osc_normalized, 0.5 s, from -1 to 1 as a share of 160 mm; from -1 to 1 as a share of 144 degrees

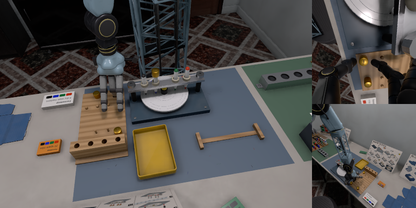R 394 -373 31, 3 -2 -100, 93 -36 4, 40, tips 0 -33 176, 30 125 157, 0 30 178, -30 123 158. Base. Camera 1010 -391 620, -62 18 -77, 34 94 -6

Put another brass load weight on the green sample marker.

[0.001, 0.003, -0.028, 0.000, 0.000, 0.000, 0.49, 0.000, 0.000, 0.000, 0.000, 0.000, 0.000, 0.000, -0.010, 0.000, 0.000, 0.000, 0.000, 0.000, 0.000, 0.000]
